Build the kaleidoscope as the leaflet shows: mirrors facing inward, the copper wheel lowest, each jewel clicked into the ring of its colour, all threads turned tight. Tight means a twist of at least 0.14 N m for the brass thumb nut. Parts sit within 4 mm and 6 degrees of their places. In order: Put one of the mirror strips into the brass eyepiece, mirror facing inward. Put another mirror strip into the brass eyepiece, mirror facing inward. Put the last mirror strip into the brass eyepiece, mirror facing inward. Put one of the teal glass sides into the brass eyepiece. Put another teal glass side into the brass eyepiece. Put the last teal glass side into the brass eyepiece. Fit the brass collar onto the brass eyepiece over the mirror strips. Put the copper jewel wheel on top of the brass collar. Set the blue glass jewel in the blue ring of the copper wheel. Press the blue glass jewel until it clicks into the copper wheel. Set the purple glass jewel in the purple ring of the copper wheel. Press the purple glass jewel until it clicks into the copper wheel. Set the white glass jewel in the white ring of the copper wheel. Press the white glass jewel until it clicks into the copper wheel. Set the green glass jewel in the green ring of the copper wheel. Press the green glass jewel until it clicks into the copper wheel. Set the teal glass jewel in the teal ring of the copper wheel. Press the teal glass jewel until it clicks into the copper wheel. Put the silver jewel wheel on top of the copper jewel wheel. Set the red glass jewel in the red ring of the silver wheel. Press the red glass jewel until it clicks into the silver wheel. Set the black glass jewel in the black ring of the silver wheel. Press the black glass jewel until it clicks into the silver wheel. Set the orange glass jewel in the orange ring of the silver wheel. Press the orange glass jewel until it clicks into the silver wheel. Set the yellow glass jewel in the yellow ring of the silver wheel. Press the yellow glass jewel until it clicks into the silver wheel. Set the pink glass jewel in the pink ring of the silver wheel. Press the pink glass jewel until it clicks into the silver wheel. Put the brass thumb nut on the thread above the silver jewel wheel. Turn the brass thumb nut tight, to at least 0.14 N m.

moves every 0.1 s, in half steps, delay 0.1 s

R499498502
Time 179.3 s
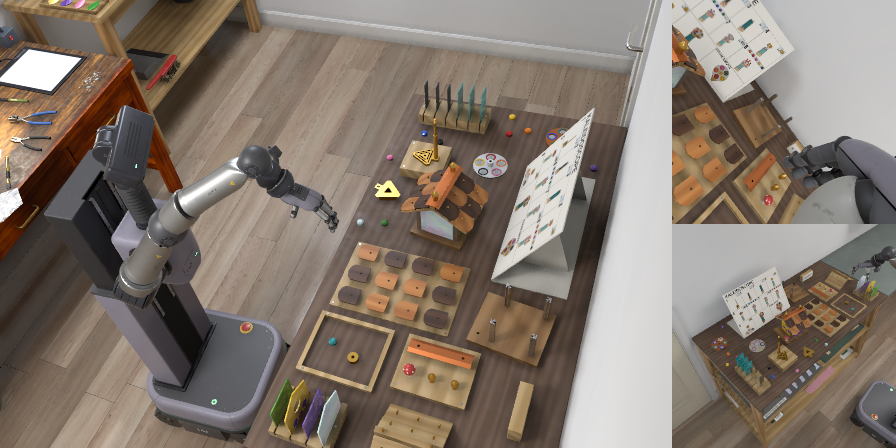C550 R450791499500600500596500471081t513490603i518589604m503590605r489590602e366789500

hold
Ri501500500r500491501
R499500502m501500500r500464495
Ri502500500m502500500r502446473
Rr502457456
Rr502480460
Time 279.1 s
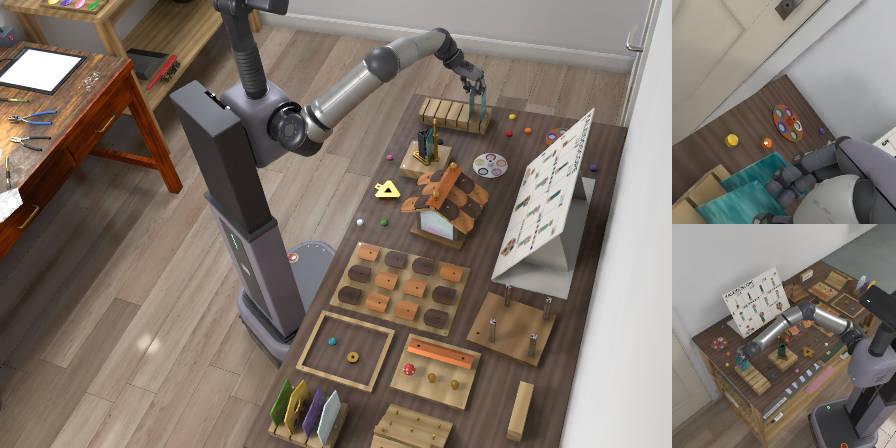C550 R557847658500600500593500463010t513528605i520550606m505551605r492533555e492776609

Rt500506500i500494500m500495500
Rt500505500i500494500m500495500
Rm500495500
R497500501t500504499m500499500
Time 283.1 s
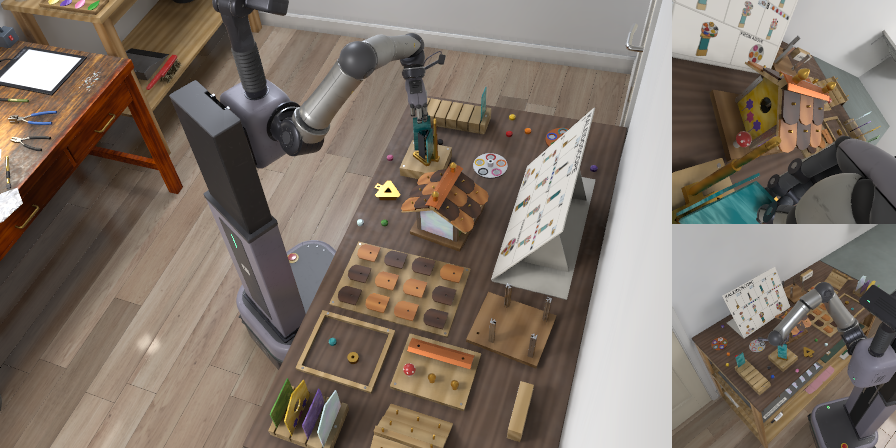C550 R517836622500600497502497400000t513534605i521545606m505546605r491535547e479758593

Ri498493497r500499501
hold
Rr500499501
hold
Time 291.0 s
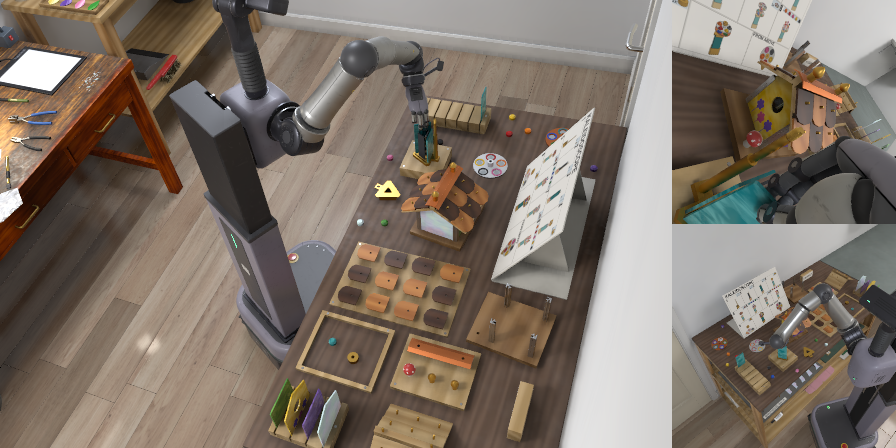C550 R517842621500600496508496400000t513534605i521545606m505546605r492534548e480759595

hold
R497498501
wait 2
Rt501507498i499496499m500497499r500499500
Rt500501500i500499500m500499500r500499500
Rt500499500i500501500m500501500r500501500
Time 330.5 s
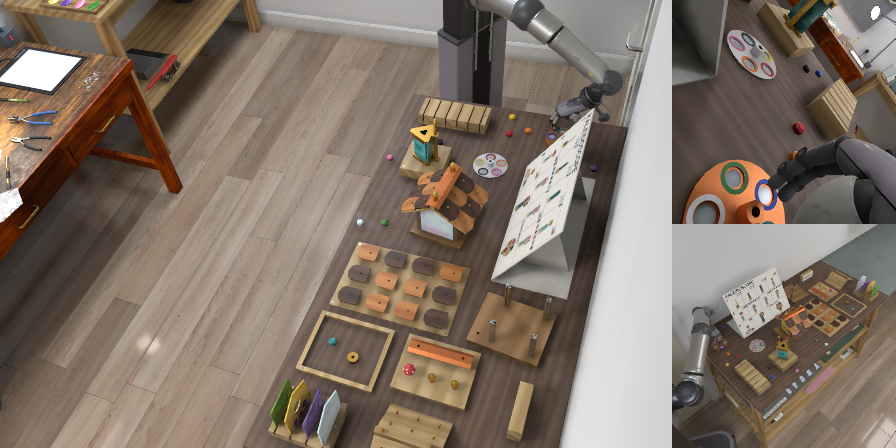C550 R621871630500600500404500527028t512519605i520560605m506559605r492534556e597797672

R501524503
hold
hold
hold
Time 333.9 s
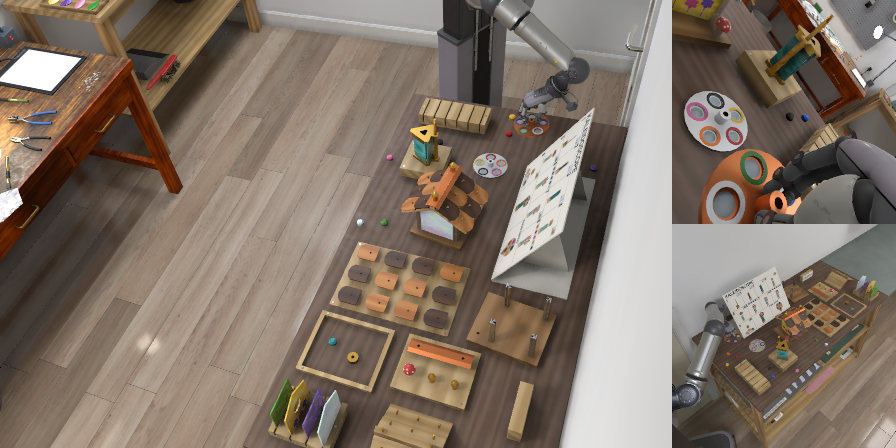C550 R590849624499600500402499521010t513529604i520552605m505551605r492536547e567777674

R375418482501490503500e409472532
R375420482501490503500e413478534
R375422482499490502500e419484535
R373424481498490504500e432484536
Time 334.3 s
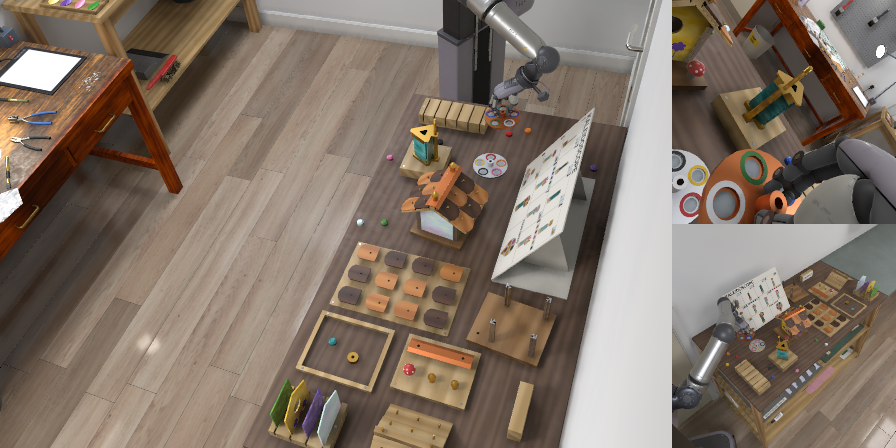C550 R569835621499600501401499514010t513529604i520552605m505551605r492536547e552773680

R373426481500490504500e450478539
R371432481500492504500e469474537
R371440481501492503500e479474532
R377458481499492502500e482484525
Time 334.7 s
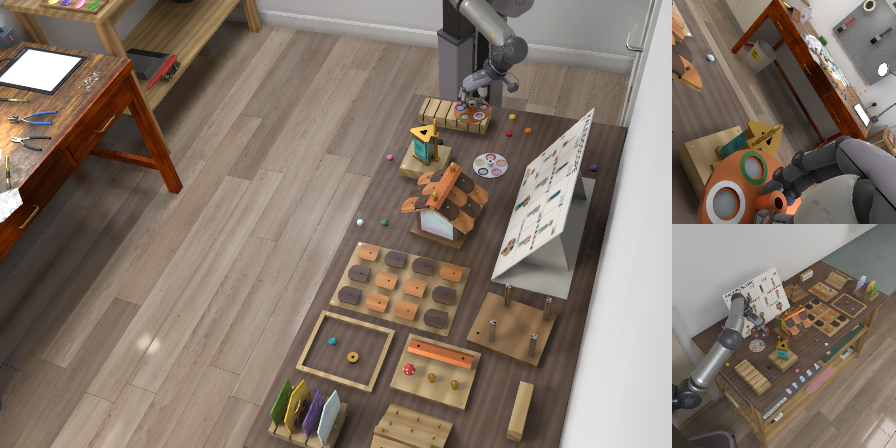C550 R546824617497600501400497509010t513529604i520552605m505551605r492536547e545769686

R389478484499494502500
R418508488499496502500
R447530492
R475530498499498502500
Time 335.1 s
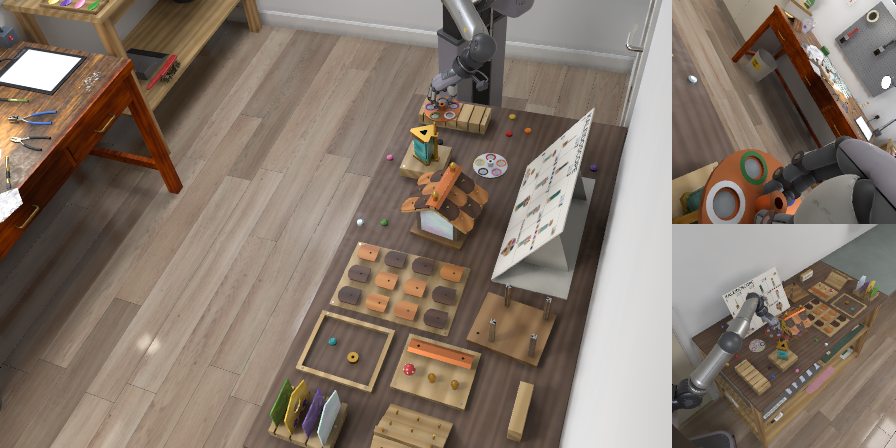C550 R530820615497600501400497506010t513529604i520552605m505551605r492536547e542769688

hold
hold
R501498503
hold
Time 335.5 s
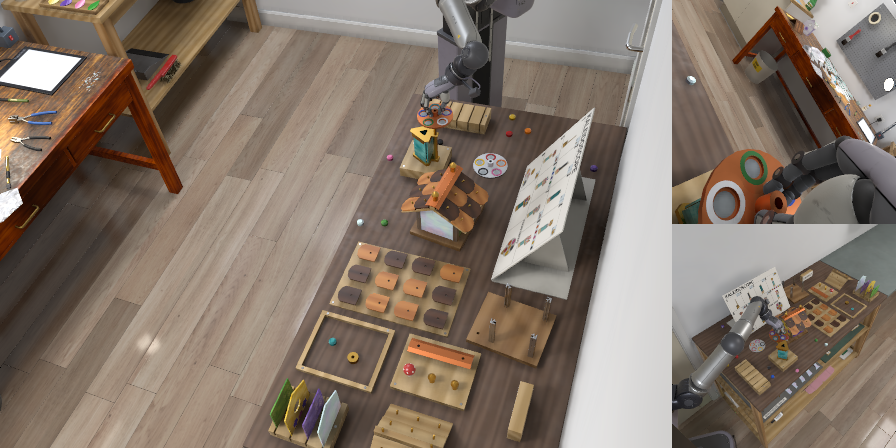C550 R526825614496600500400496505010t513529604i520552605m505551605r492536547e541770688

Ri498492498
R502500501
R502502501
R503504499
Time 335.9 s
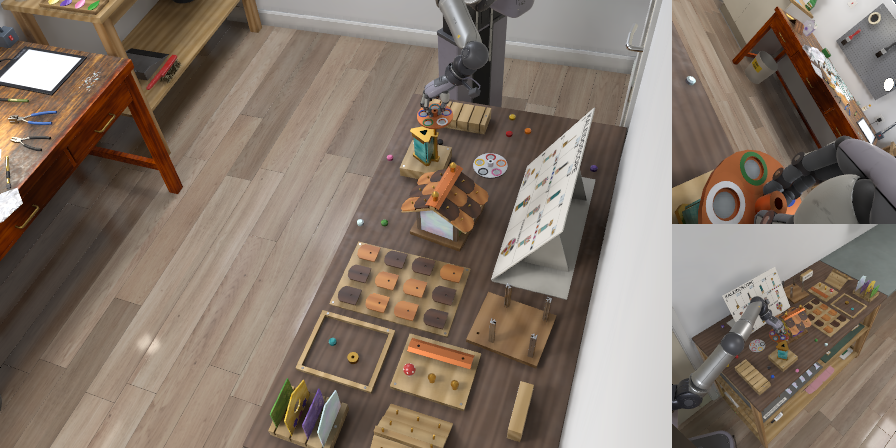C550 R526825614496600500400496505010t513529604i520551606m505551605r492536547e541771688

R501506498
R500506500
R502506501
R501508503
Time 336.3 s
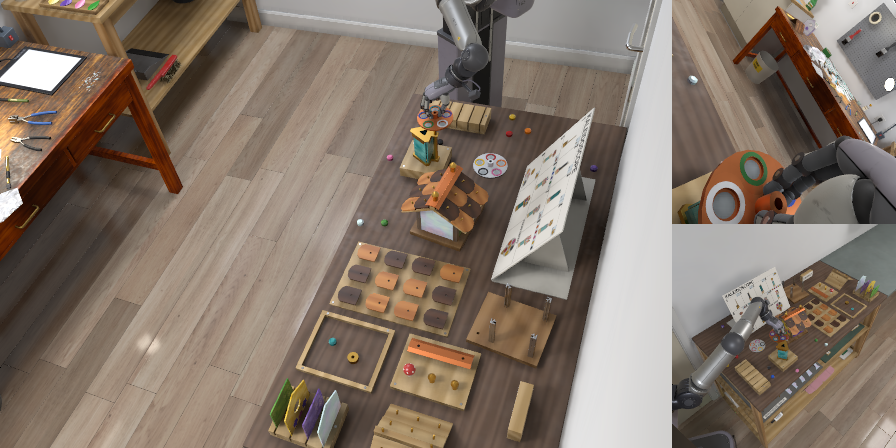C550 R526826613496600500400496505010t513529604i520551606m505551605r492536547e541771687

R501510503499500502500
R501510503
R502512501
R502512501
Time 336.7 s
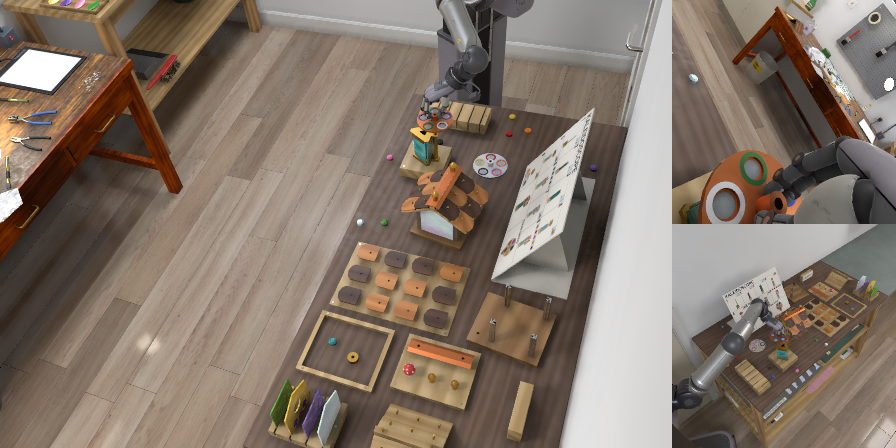C550 R526828613496600500400496505010t513529604i520551606m505551605r492536547e541772687

R504512502
R504512502
R502510501
R502510501
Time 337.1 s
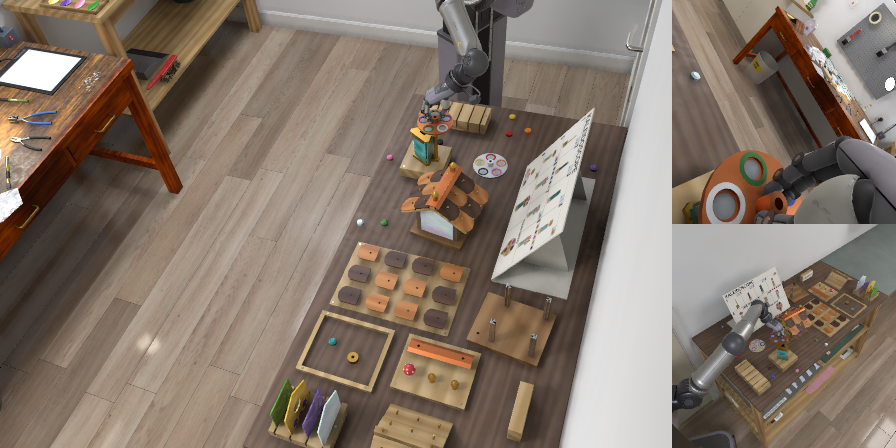C550 R526830613496600500400496505010t512529604i520551606m505551605r492536547e541772687

R502498501
R502496501
hold
hold
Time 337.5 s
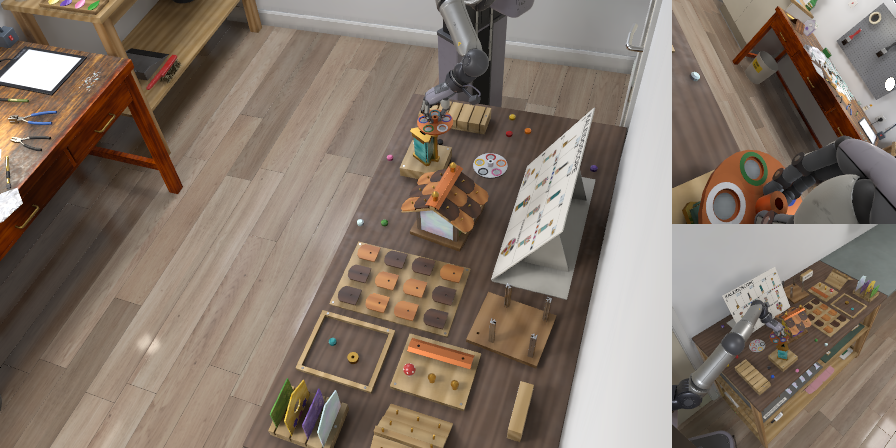C550 R526830613496600500400496505010t512529604i519551606m505551605r492536547e541772686

hold
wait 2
R501500503
R503504503503500499500
R503508503
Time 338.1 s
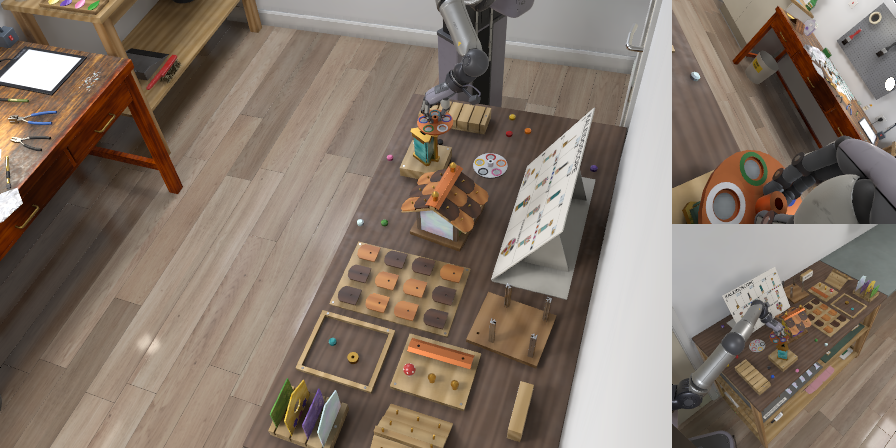C550 R526830613496600500400496505010t512529604i520551606m505551605r492536547e541772687

R501512503
R502512501500500500500
R503510503
R503510503
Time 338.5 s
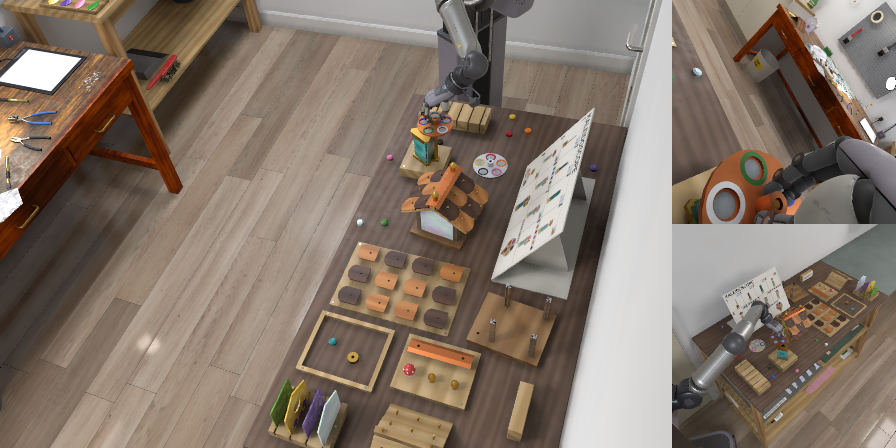C550 R526832614496600501400496505010t512529604i520551606m505551605r492536547e541772686

R501510503
R502512501
R502512501
R502512501
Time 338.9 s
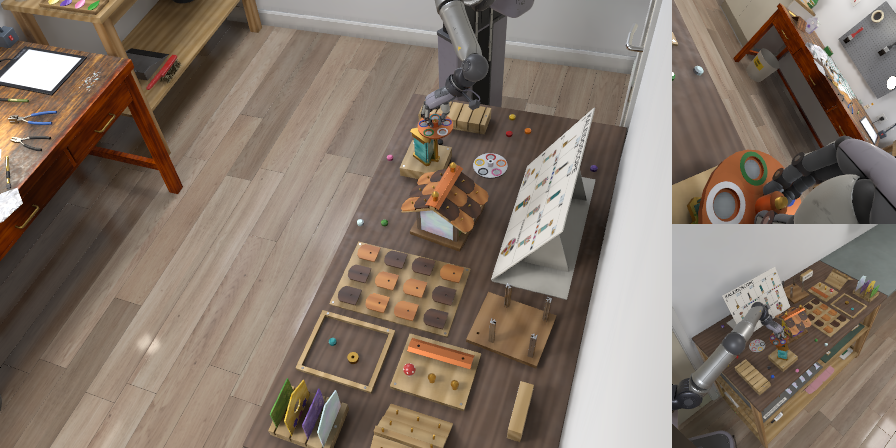C550 R526835614496600501400496505010t512529604i520551606m505551605r492536547e541773685

R501510503
R503510503
R503510503
R501512503t500511496i499492496
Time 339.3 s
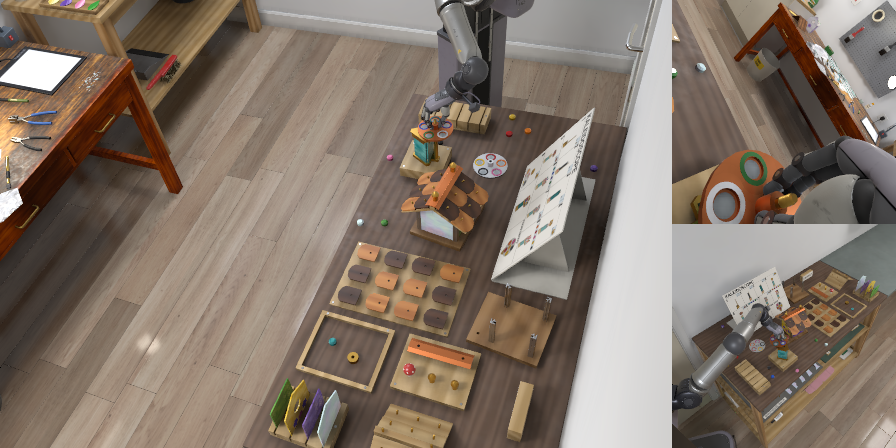C550 R526837614496600501400496505010t512529604i520551606m505551605r492536547e541774685

R501512503
R501510503
R504510502
R504510502
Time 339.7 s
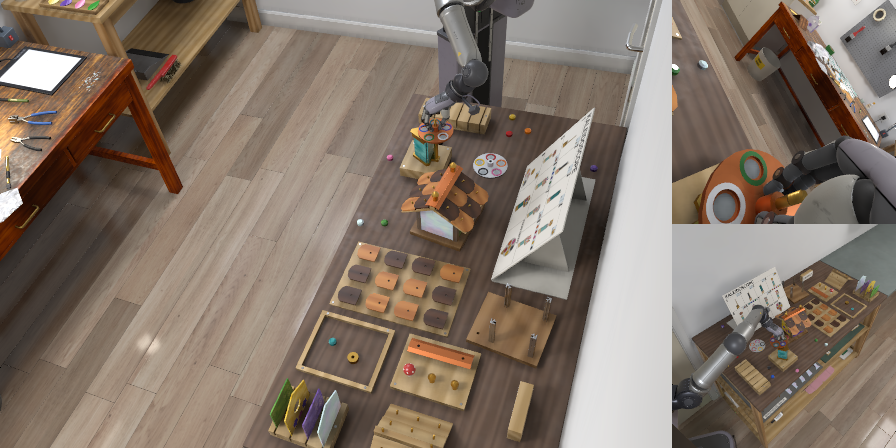C550 R526839614496600501400496505010t512529604i520551604m505551605r492536547e541774685

R504508502
R501504503
hold
hold
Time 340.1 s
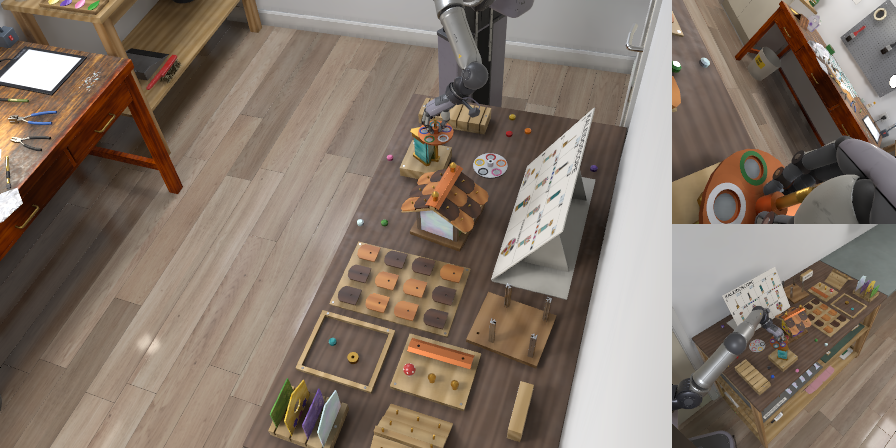C550 R526841614496600501400496505010t512529604i520551604m505551605r492536547e541775684

hold
R502498501500504500500
R504498502500508500500e499510493
R504498502500508500500
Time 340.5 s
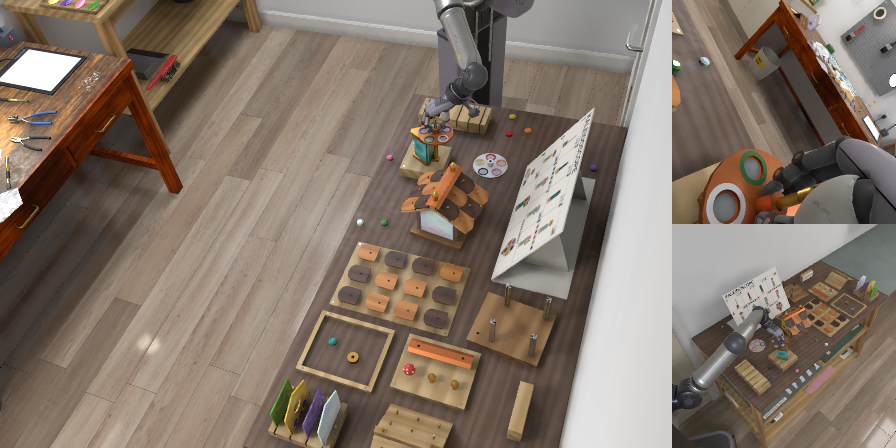C550 R526841614496600501400496506010t512529604i520551604m505551605r492536547e541775684

hold
Rt502512496i498493498m500493496
hold
hold
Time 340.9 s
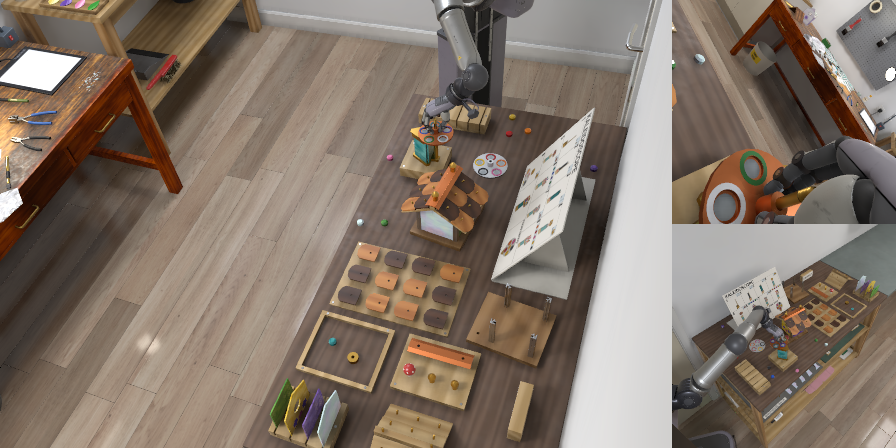C550 R526841614496600501400496509010t512529604i520551605m506551605r492536547e541776684

Rt500506499i499496499m500496499
R502500501t499500500i500499500m500500501
R502498501t499498500i500501500m500501500
R501494503t500497500i500502500m500502500
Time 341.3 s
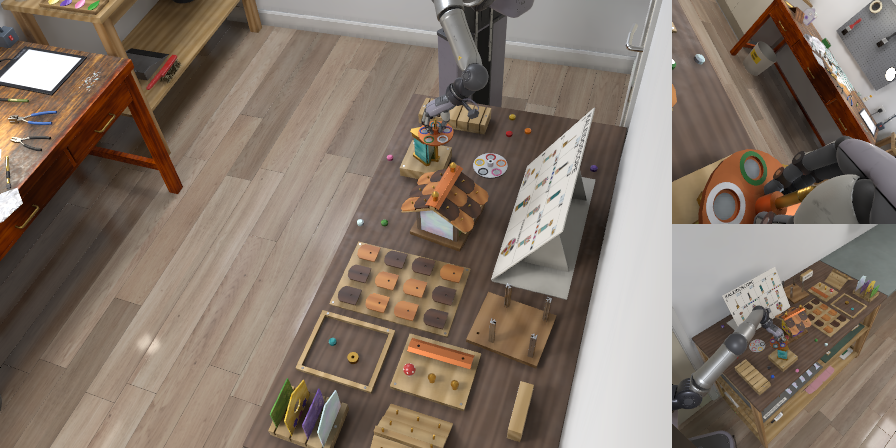C550 R526841614496600501400496509013t512527604i520553605m506553606r492536547e541776683

R501482503t500496499i500503499m500503499
R501468503t500493500i500507500m500507500r500499502
R501458503i500507500r500499504
R501456503i500504501m500504500r500498505
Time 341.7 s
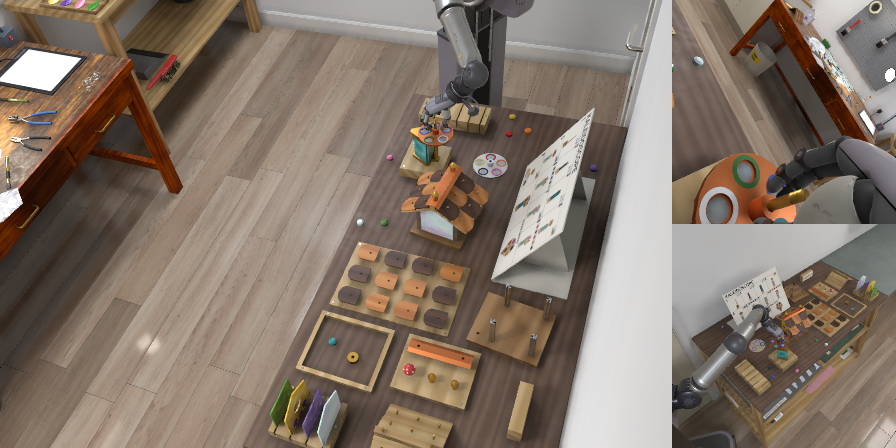C550 R526837614496600501400496509025t512521604i520559605m506559606r492535549e541774684

R501468503t501498500r500499505
Ri500499500r500499504
Rr500500503
hold
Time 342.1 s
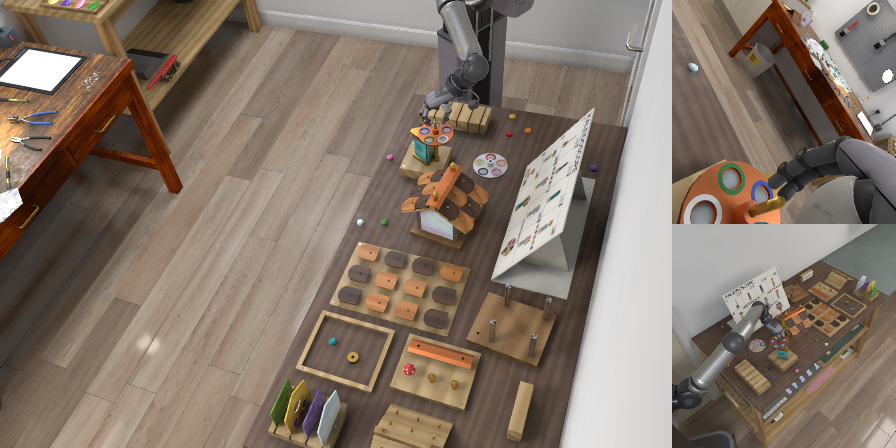C550 R526833614496600501400496509027t513520604i520559605m506560605r492534555e542773685

R502498501
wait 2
Re525486498
Re545474498
Re558470497
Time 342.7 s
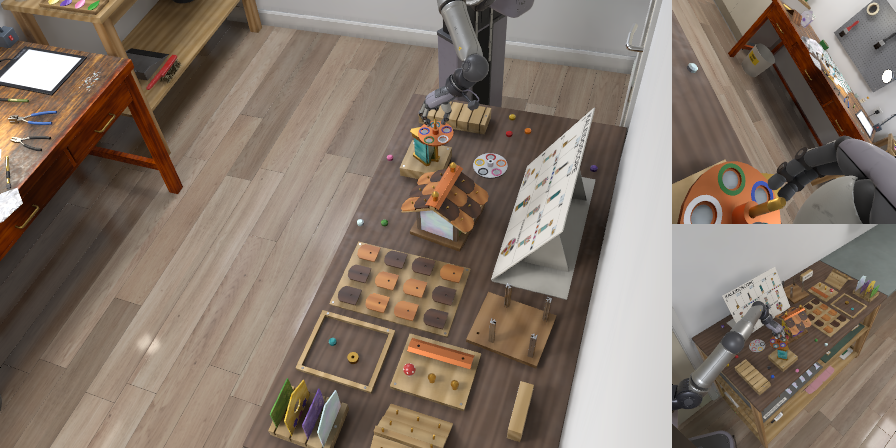C550 R526834614496600502400496509027t513520604i520559605m506560605r492534555e545771685

Re554476495
hold
hold
hold
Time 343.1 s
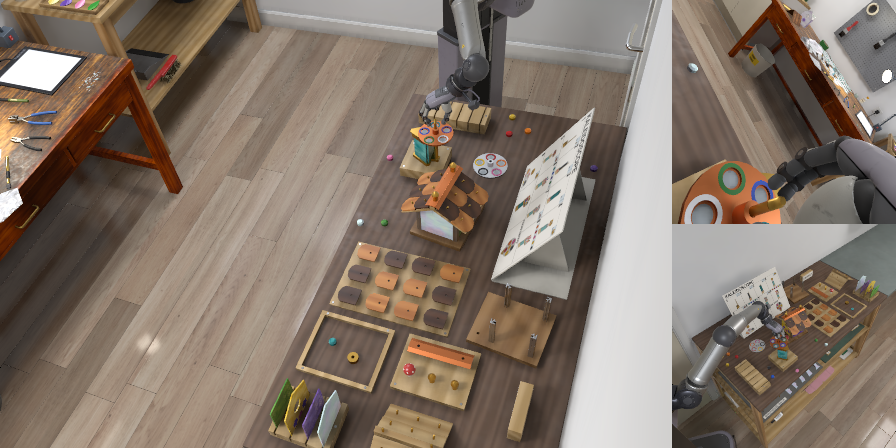C550 R527833614496600501400496509027t513520604i520559605m506560605r492534555e551768684

hold
hold
R497496527
R492498553e497464538
R486514586498502499500e512446553
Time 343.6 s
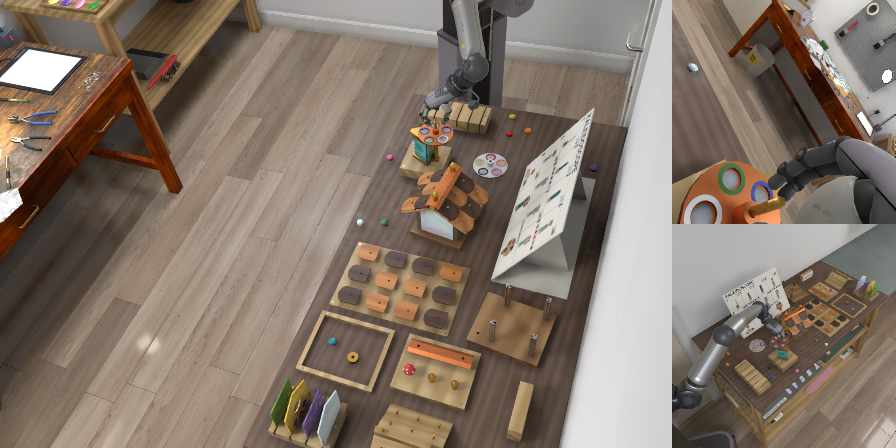C550 R526833615496600502400496509027t513520604i520559605m506560605r492534555e551765687

R483536608e535440555
R481558618499502497500e554446546
R479572617500502496500e566462529
R479588607500504496500e574486500
